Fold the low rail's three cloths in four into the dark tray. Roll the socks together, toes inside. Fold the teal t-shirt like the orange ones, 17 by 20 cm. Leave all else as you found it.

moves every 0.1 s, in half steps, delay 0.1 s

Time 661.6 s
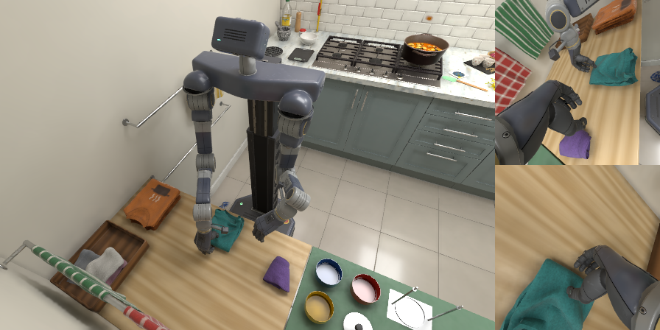C549 R444770372521589539457545421042t515518624i521575625m504575625r487575622l472577609e436721451 L503739369500600500597500524028t515474624i521432625m504432625r488432622l472429609e529729434

R501506502
R501506504
R501508504
R501508504
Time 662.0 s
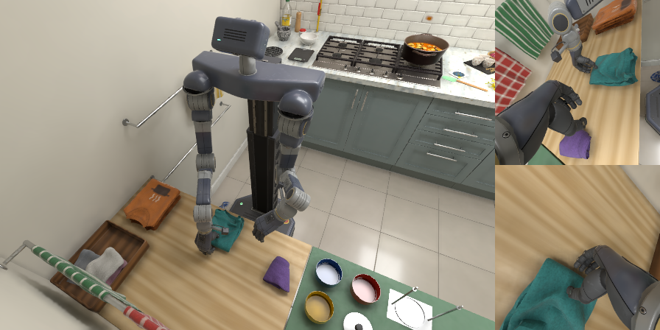C549 R445772372522589540458545422042t515518624i521575625m504575625r487575622l472577609e436721451 L503738369500600500597500524028t515474624i521432625m504432625r488432622l472429609e529729434

R501508504
R501508504
R501508504
R501506502
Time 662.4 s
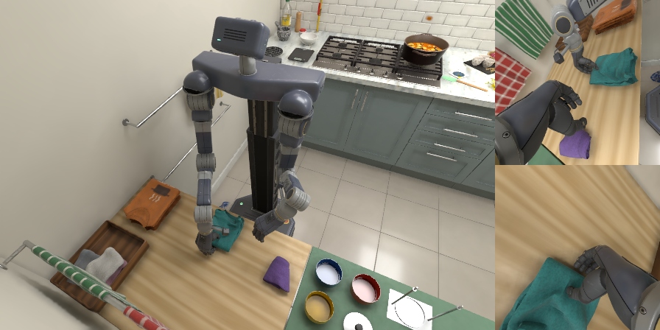C549 R445774373522589540458545422042t515518624i521575625m504575625r487575622l472577609e436722451 L503739369500600500597500524028t515474624i521432625m504432625r488432622l472429609e529729434

R501504502
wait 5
R499498504
hold
hold
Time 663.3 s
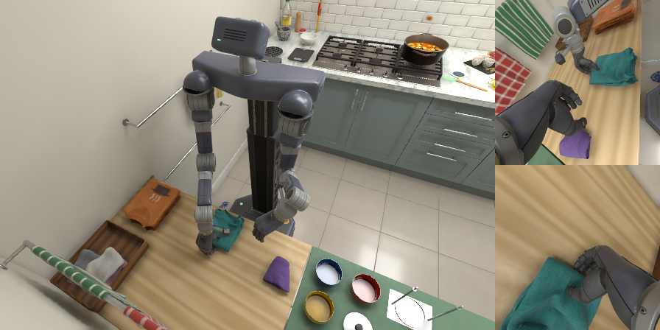C549 R445775373522589540458545422042t515518624i521575625m504575625r487575622l472577609e436722452 L503739369500600500597500524028t515474624i521432625m504432625r488432622l472429609e529729434

hold
R500498502t500505500i500496500m500495500r500494500l500495500
hold
Rt500505500i500496500m500495500r500494500l500495500
Rt500504500i500496500m500495500r500494500l500495500
Rt500504500i500496500m500495500r500494500l500495500
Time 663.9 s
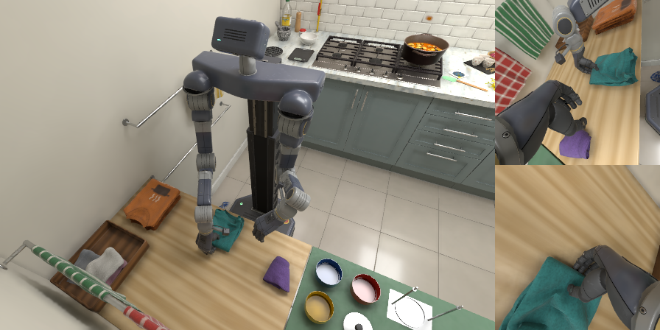C549 R445775373522589540458545422033t515523624i521571625m504570625r487569622l472573609e436722452 L503738369500600500597500524028t515474624i521432625m504432625r488432622l472429609e529729434

Rt500504500i500496500m500495500r500494500l500495500
Rt500504500i500496500m500495500r500494500l501495500
Rt500504500i500496500m500495500r500494500l501495500
Rt500504500i500496500m500495500r500494500l500495500
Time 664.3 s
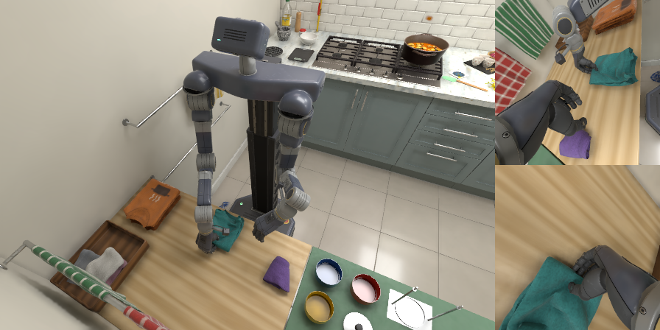C549 R445775373522589540458545422022t515528624i521566625m504564626r487562622l472566609e436722452 L503738369500600500597500524028t515474624i521432625m504432625r488432622l472429609e529729434

Rt500504500i500496500m500495500r500494500l500495500
Rt500505500i500496500m500494500r500494499l500495500
Rt500505500i500496500m500494500r500494499l500495500
Rt500505500i500495500m500494500r500494500l500495500
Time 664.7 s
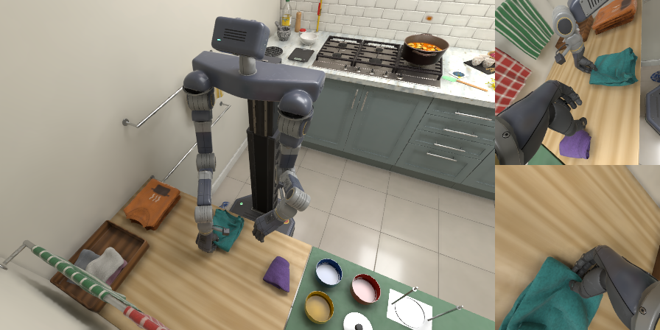C549 R445775373522589540458545422012t515532624i521561625m504557626r487554622l472560609e436722452 L503738369500600500597500524028t515474624i521432625m504432625r488432622l472429609e529729434

Rt500505500i500495500m500494500r500495500l500495500
Rt500506500i500495500m500494499l500495500
Rt500506500i500495500m500494499l500495500
Rt500508500i500494500l500496500
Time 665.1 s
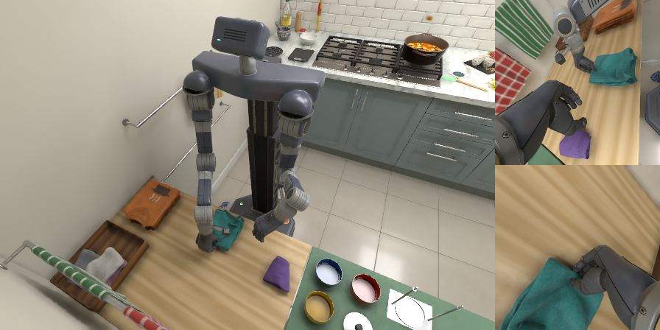C549 R445775373522589540458545422002t515536625i521556626m504551626r487548622l472553609e436722452 L503738369500600500597500524028t515474624i521432625m504432625r488432622l472429609e529729434

Rt500504499i500493499
Rt499506498i500493498m500497498
Rt500518494i499491497m500493497
Rt502530489i498487495m501491496
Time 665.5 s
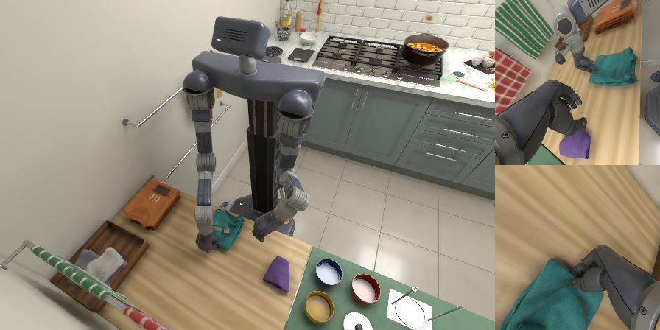C549 R445775373522589540458545422001t516535626i522552626m504550627r487547622l472549609e436722452 L503738369500600500597500524028t515474624i521432625m504432625r488432622l472429609e529729434

Rt503537484i498483492m501489494
R499500504
Ri499481492
hold
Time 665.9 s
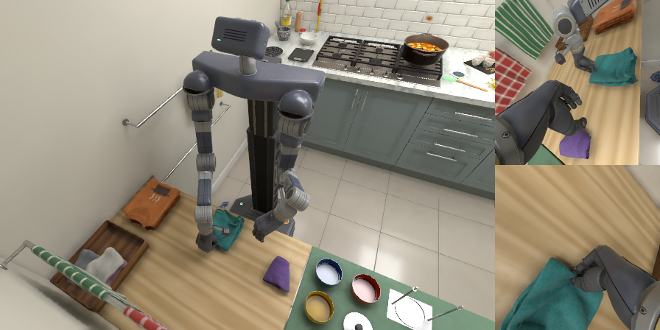C549 R445775373522589540458545422000t514538626i519554626m502549627r487547621l472549609e436722452 L503739369500600500597500524028t515474624i521432625m504432625r488432622l472429609e529729434

R501500502
hold
R501500504t503534485
hold
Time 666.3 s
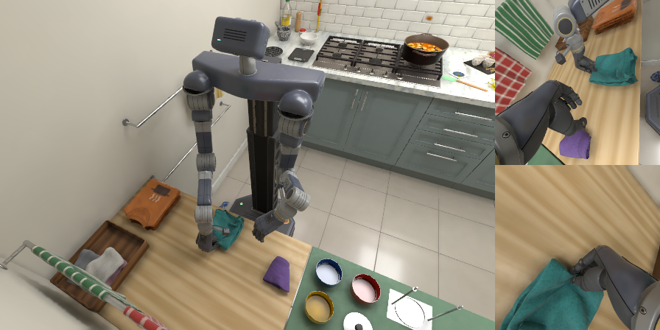C549 R445775374522589540458545422000t515540625i526551626m502549626r487547621l472549609e436722452 L503738369500600500597500524028t515474624i521432625m504432625r488432622l472429609e529729434

hold
R501500504
hold
hold
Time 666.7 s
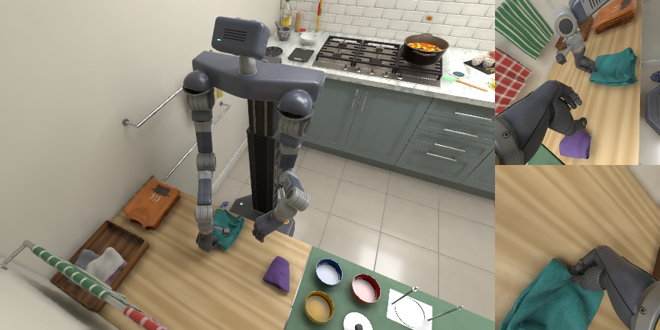C549 R445775374522589540458545422000t515541626i526552626m501550627r487547621l472549609e436722453 L503738369500600500597500524028t515474624i521432625m504432625r488432622l472429609e529729434

hold
R501500504
hold
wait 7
R500492502498500501500
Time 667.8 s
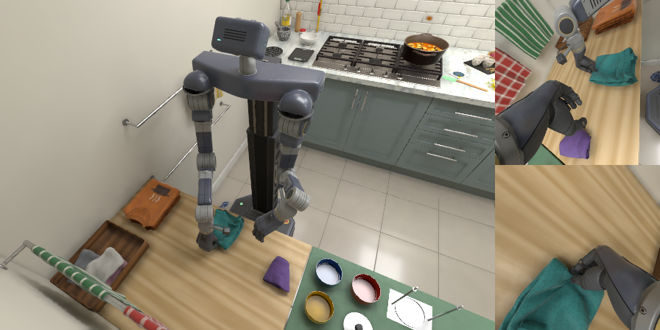C549 R445775374522589540458545422000t515541626i526552626m501550627r487547621l472549609e436722453 L503738369500600500597500524028t515474624i521432625m504432625r488432622l472429609e529729434

R500484502495500503500
R500482502493500504500
R501480502493500504500
R502480500493500504500
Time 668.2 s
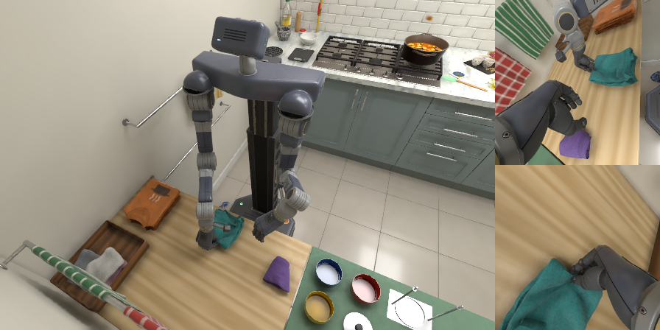C549 R445773374520591536456541420000t515541626i526552626m501550627r487547621l472549609e436723454 L503739369500600500597500524028t515474624i521432625m504432625r488432622l472429609e529729434

R500480500493500504500
R499476498493500504500
R497470495493500504500
R495468495490500506500
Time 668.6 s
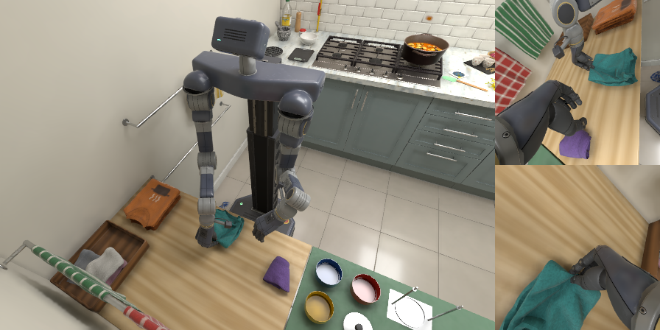C549 R445768373516594531455535418000t515541626i526552626m501550627r487547621l472549609e436724456 L503739369500600500597500524028t515474624i521432625m504432625r488432622l472429609e529729434

R495468495490500506500
R495468495490500506500
R496466493490500506500
R497468495491498504500
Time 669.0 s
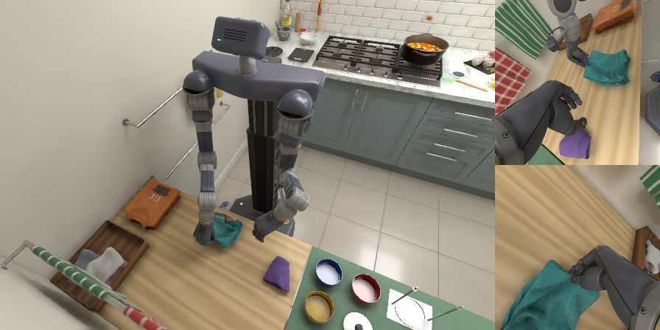C549 R444761371512596524454527415000t515541626i526552626m501550627r487547621l472549609e436724457 L503738369500600500597500524028t515474624i521432625m504432625r488432622l472429609e529729434

R497470495491498504500
R499482498493500502500
hold
hold
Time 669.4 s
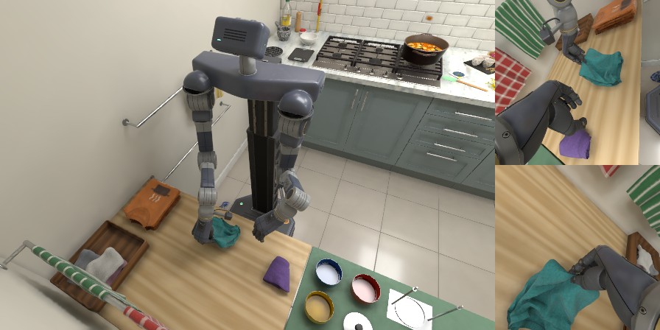C549 R443756370510598518454521414000t515541625i526552626m501550627r487547621l472549609e436724457 L503738369500600500597500524028t515474624i521432625m504432625r488432622l472429609e529729434

hold
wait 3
R497486497497500503500
R492474490493500504500
R491470485491498504500
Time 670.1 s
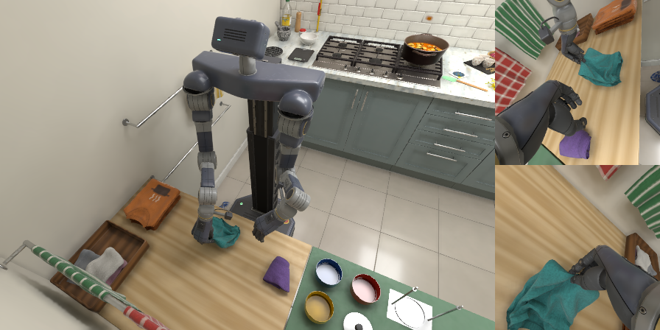C549 R443754369509598517454519413000t515541625i526552626m501550627r487547621l472549609e436724457 L503738369500600500597500524028t515474624i521432625m504432625r488432622l472429609e529729434

R493472486493498504500
R493472488493500504500
R493472488491500504500
R493472488491500504500
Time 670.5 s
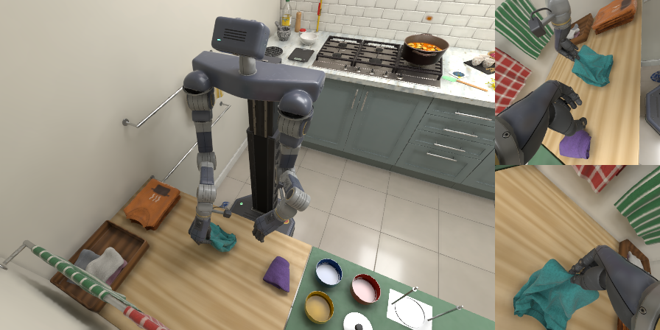C549 R441748365506599511454512412000t515541625i526552626m501550627r487547621l472549609e436723455 L503739369500600500597500524028t515474624i521432625m504432625r488432622l472429609e529729434

R493472488493498504500
R493472488493498504500
R493472486490500506500
R492474483490500506500
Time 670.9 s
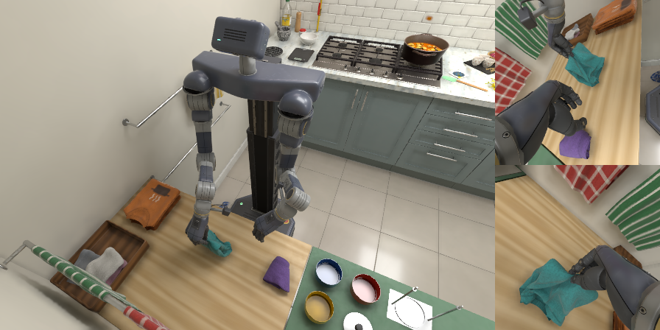C549 R439742362502600505454505411000t515541625i526552626m501550627r487547621l472549609e435722453 L503738369500600500597500524028t515474624i521432625m504432625r488432622l472429609e529729434

R490476481491498504500
R488476481491498504500
R488476481490500506500
R488476481490500506500
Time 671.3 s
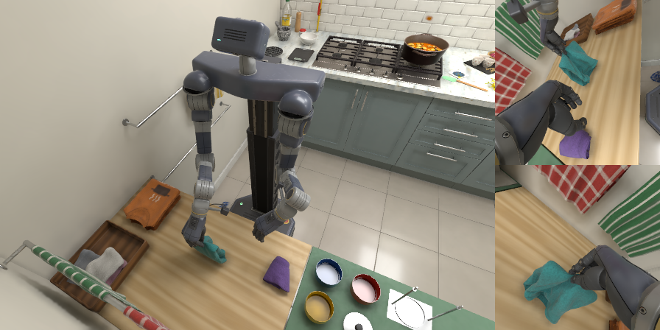C549 R437737357498600497455497411000t515541625i526552626m501550627r487547621l472549609e435721451 L503738369500600500597500524028t515474624i521432625m504432625r488432622l472429609e529729434

R488476481490500506500
R488476481488500505500
R488478481489498503500
R489478479491498504500
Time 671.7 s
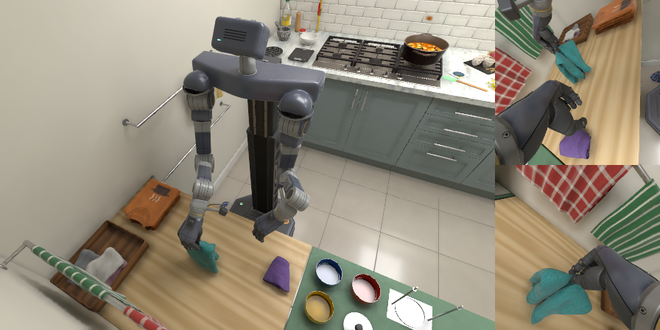C549 R434732351494599489456488411000t515542625i526552626m501550627r487547621l472549609e434720449 L503739369500600500597500524028t515474624i521432625m504432625r488432622l472429609e529729434

R488478481491500504500
R494484490
R498494500498500501500
hold
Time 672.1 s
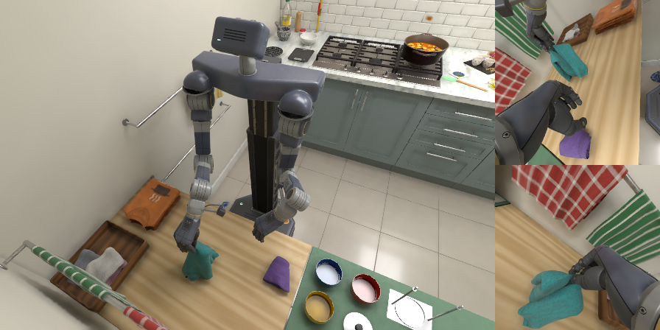C549 R432728347492599485456483412000t515542625i526552626m501550627r487547621l472549609e434719447 L503739368500600500597500524028t515474624i521432625m504432625r488432622l472429609e529729434

hold
hold
hold
hold
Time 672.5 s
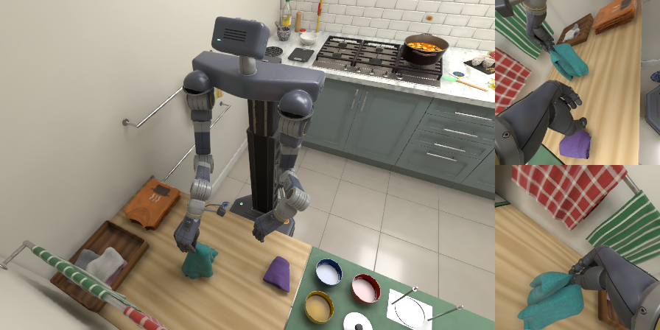C549 R432728347492598484456482412000t515542625i526552626m501550627r487547621l472549609e434719447 L503738369500600500597500524028t515474624i521432625m504432625r488432622l472429609e529729434

hold
hold
hold
hold
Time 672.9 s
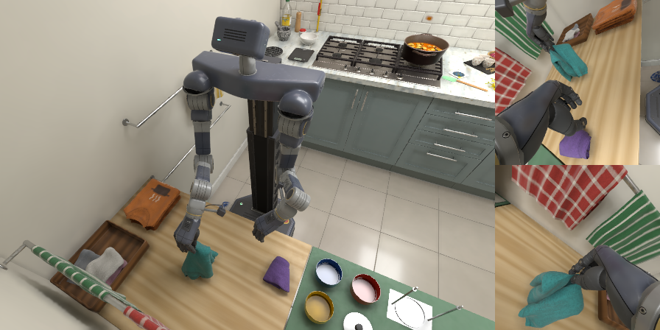C549 R432728347492598484456482412000t515542625i526552626m501550627r487547621l472549609e434719447 L503739369500600500597500524028t515474624i521432625m504432625r488432622l472429609e529729434

hold
hold
hold
hold
hold
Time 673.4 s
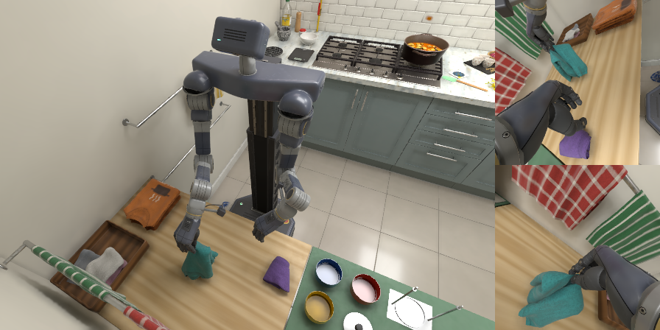C549 R432728347492598484456482412000t515542625i526552626m501550627r487547621l472549609e434719447 L503738369500600500597500524028t515474624i521432625m504432625r488432622l472429609e529729434

hold
hold
hold
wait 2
R508490517502500499500
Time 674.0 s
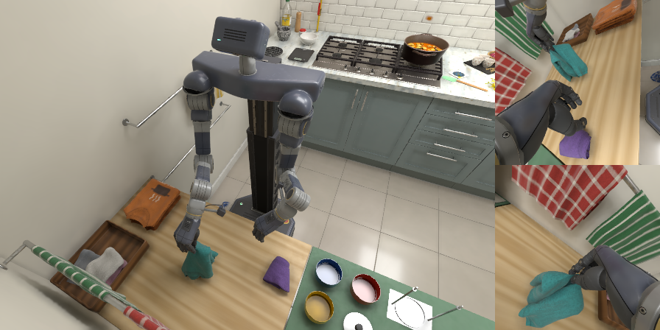C549 R432728347492598484456482412000t515542625i526552626m501550627r487547621l472549609e434719447 L503738369500600500597500524028t515474624i521432625m504432625r488432622l472429609e529729434

R515482531505500497500
R517480537507500498500
R515480537507500498500
R516480535505500497500
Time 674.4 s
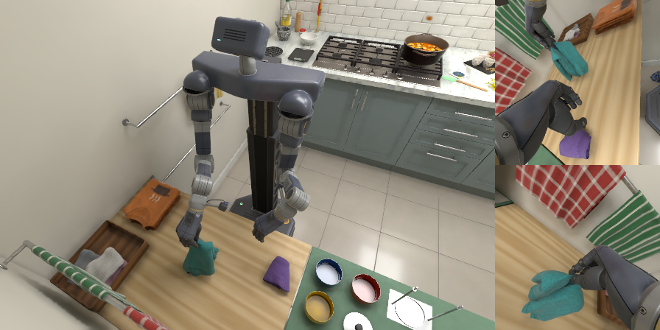C549 R435726353494599487456486411000t515542625i526552626m501550627r487547621l472549609e434720448 L503738369500600500597500524028t515474624i521432625m504432625r488432622l472429609e529729434

R516482535505500497500
R519488538507500498500
R520496542507500498500
R521498547507500496500
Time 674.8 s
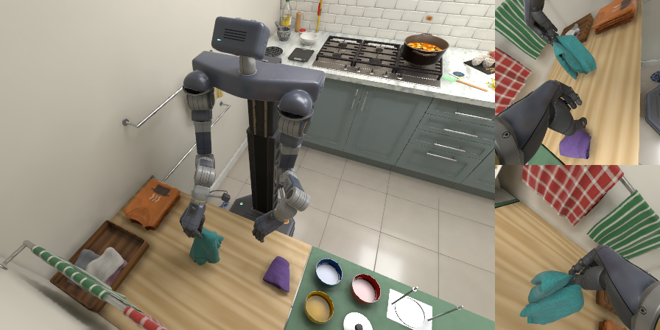C549 R439722361495600492456490411000t515542625i526552626m501550627r487547621l472549609e435721449 L503739369500600501597500524028t515474624i521432625m504432625r488432622l472429609e529729434

R521498547507500496500
R522498545507500498500
R522500545507500498500
R520500544507500496500
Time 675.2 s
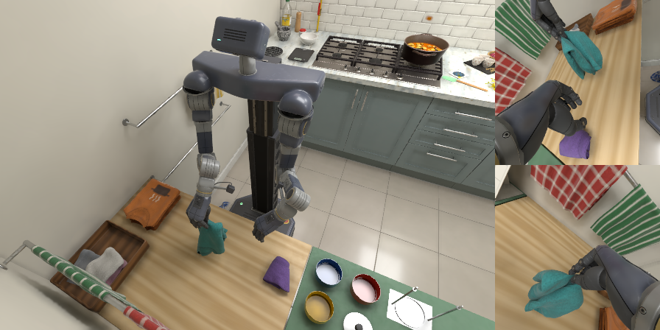C549 R444722371498600496456496410000t515542625i526552626m501550627r487547621l472549609e437722453 L503738369500600500597500524028t515474624i521432625m504432625r488432622l472429609e529729434

R520500544507500496500
R522498545507500498500
R522500545507500498500
R517506539507500496500
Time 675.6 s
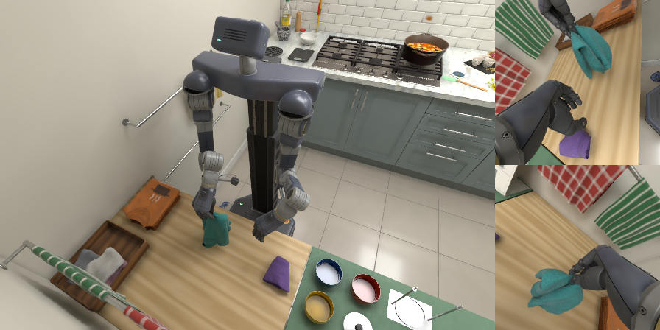C549 R448722380501600501456502410000t515542625i526552626m501550627r487547621l472549609e438724456 L503739369500600501597500524028t515474624i521432625m504432625r488432622l472429609e529729434

R514512533509500496500
R515516531509500496500
R513516528507500496500
R506520516507500498500
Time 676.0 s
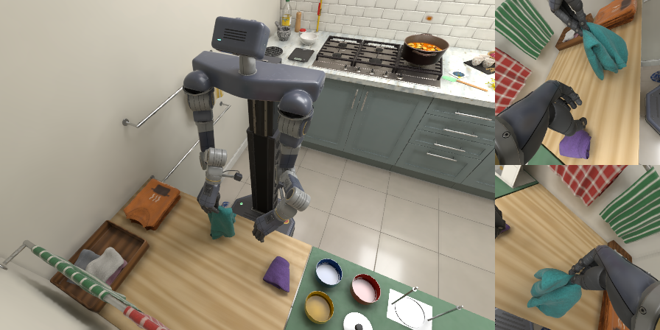C549 R452725388503600508456508411000t515542625i526552626m501550627r487547621l472549609e438725459 L503738369500600500597500524028t515474624i521432625m504432625r488432622l472429609e529729434

R500524502505500497500
R497526495505500497500
R497528495505500497500
R494526490
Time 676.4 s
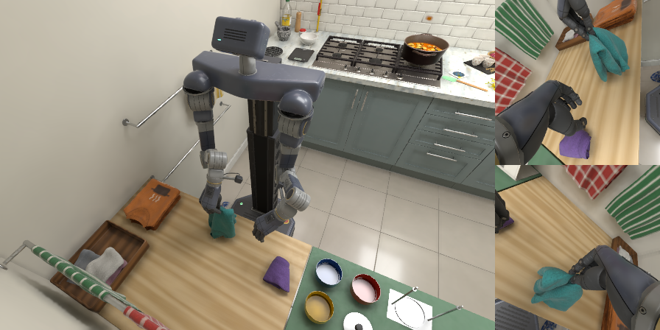C549 R453730389506599512456513411000t515542625i526552626m501550627r487547621l472549609e438726462 L503738369500600500597500524028t515474624i521432625m504432625r488432622l472429609e529729434

R491524487502500499500
R489522485505500497500
R490522483505500497500
R490524483505500497500
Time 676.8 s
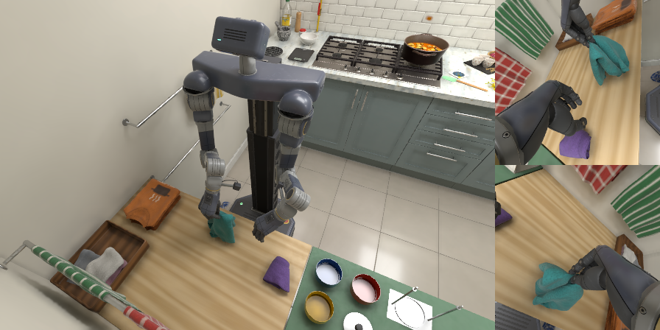C549 R451736386507599515456517412000t515542625i526552626m501550627r487547621l472549609e438726462 L503738369500600500597500524028t515474624i521432625m504432625r488432622l472429609e529729434

R492524483505500497500
R492522483502500499500
R490522483502500499500
R490524483505500497500
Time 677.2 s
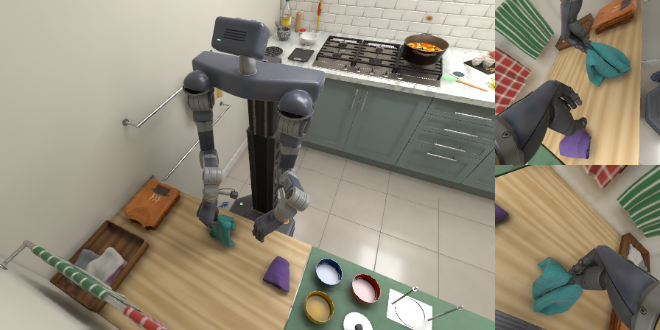C549 R449741382509598519457521412000t515542625i526552626m501550627r487547621l472549609e438725461 L503739369500600500597500524028t515474624i521432625m504432625r488432622l472429609e529729434

R490524483505500497500
R490524483505500497500
R490522481
R489522479502500499500
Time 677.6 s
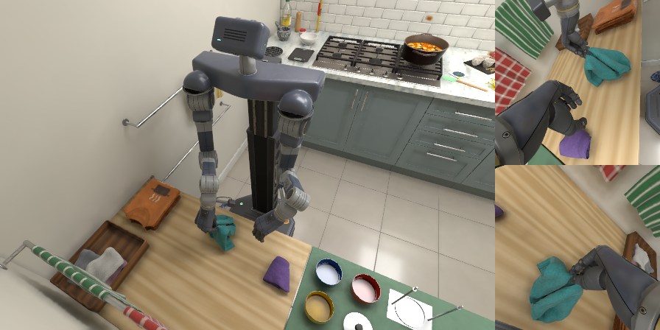C549 R447747378511597523458526413000t515542625i526552626m501550627r487547621l472549609e437725458 L503739369500600500597500524028t515474624i521432625m504432625r488432622l472429609e529729434

R488524481505500497500
R488524481505500497500
R488522481504500499500
R489522479502500499500
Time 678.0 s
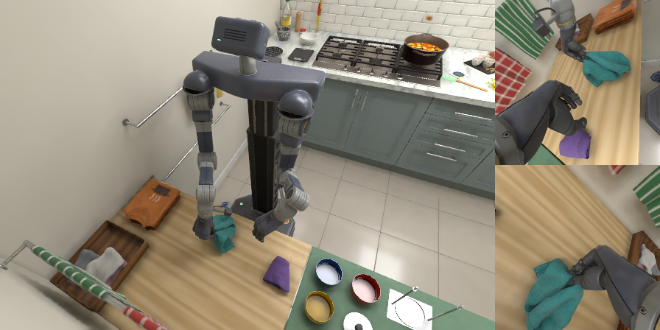C549 R445753373513596527458530414000t515542625i526552626m501550627r487547621l472549609e437723455 L503738369500600500597500524028t515474624i521432625m504432625r488432622l472429609e529729434

R489524479503500497500
R488524481505500497500
R488522481504500499500
R488518481502500499500
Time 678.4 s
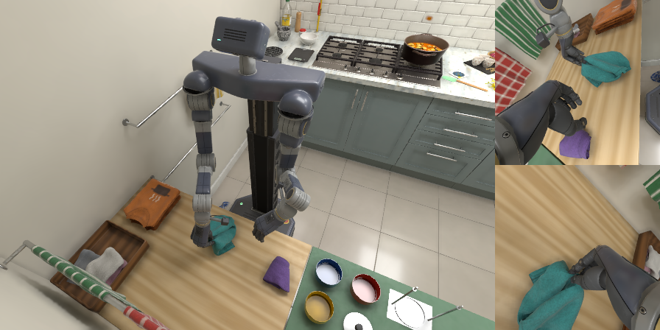C549 R442758368514594530459534415000t515542625i526552626m501550627r487547621l472549609e436721450 L503738369500600500597500524028t515474624i521432625m504432625r488432622l472429609e529729434

R488516481502502499500
R489514479502502499500
R489514479502500499500
R489514479502500499500
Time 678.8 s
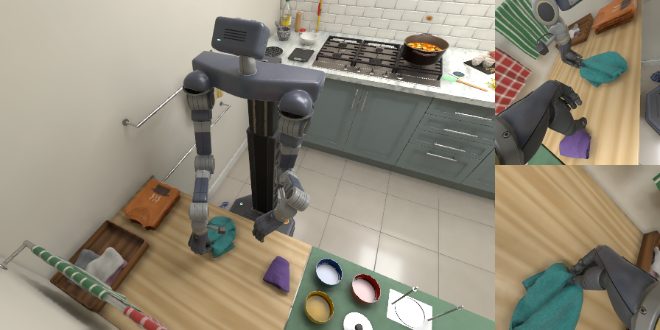C549 R440762363516593533459536417000t515542625i526552626m501550627r487547621l472549609e435719446 L503738369500600500597500524028t515474624i521432625m504432625r488432622l472429609e529729434

R488514481502500499500
R488514481502500499500
R488514481502500499500
R488514481502500499500
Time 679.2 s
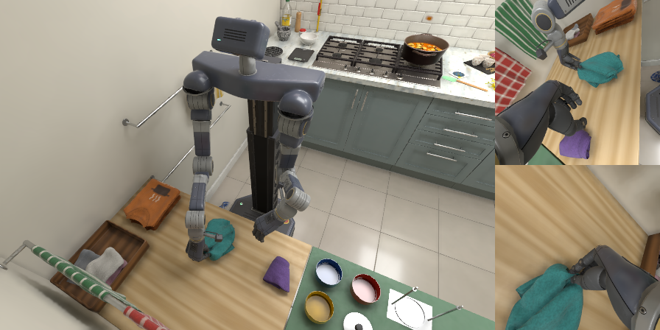C549 R438766358517592535459539417000t515542625i526552626m501550627r487547621l472549609e434715440 L503739369500600500597500524028t515474624i521432625m504432625r488432622l472429609e529729434

R490512481500500498500
R492506490
R496502499500500500500
hold
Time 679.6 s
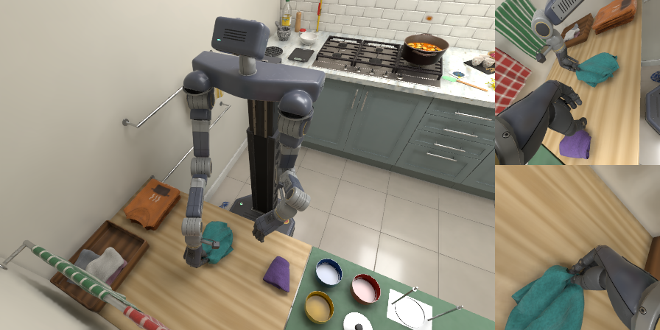C549 R436768354518591537460541418000t515542625i526552626m501550627r487547621l472549609e434712436 L503739368500600500597500524028t515474624i521432625m504432625r488432622l472429609e529729435

R501498502
hold
hold
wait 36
R497502503500498500500
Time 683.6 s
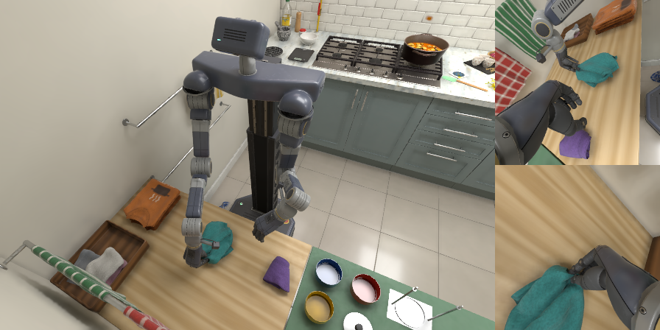C549 R436769354518591537460541418000t515542625i526552626m501550627r487547621l472549609e434712436 L503738369500600500597500524028t515474624i521432625m504432625r488432622l472429609e529729434

R494508507500494500500
R492510508500492500500
R492508508500492500500
R494508507500494498500
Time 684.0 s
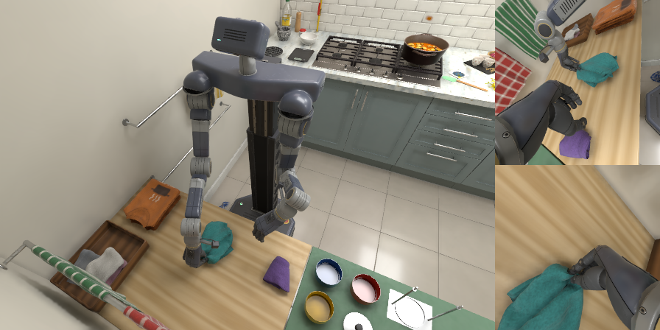C549 R434770355516591538463541416000t515542625i526552626m501550627r487547621l472549609e433712436 L503739369500600500597500524028t515474624i521432625m504432625r488432622l472429609e529729434

R494508507500494498500
R494508507500492500500
R494510509500492500500
R492510508500494500500
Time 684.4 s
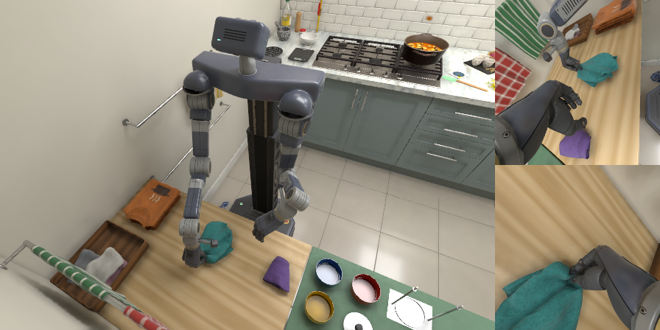C549 R433772356514591539469542415000t515542625i526552626m501550627r487547621l472549609e433713437 L503738369500600500597500524028t515474624i521432625m504432625r488432622l472429609e529729434

R494508507500494500500
R497504505
hold
hold
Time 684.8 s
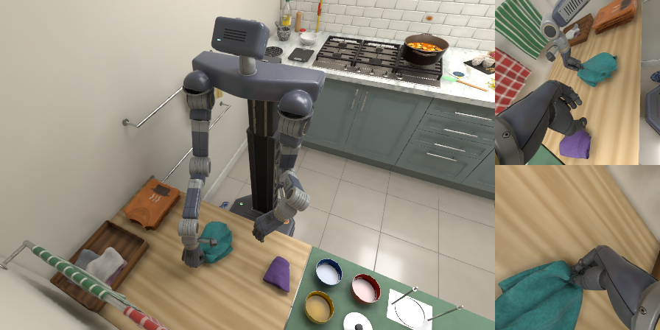C549 R432774357513591540472542414000t515542625i526552626m501550627r487547621l472549609e432713438 L503738369500600500597500524028t515474624i521432625m504432625r488432622l472429609e529729434

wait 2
Rt503529487i494485493m503491495r500502500l500501500
Rt502511495i495498498m502502498r499512502l498508501
Rt500487499i495515500m501517500r499521501l498519501
Rt500476500i497521499m502522499r500522501l501525500
Rt501474499i498516498m502519499r501513499
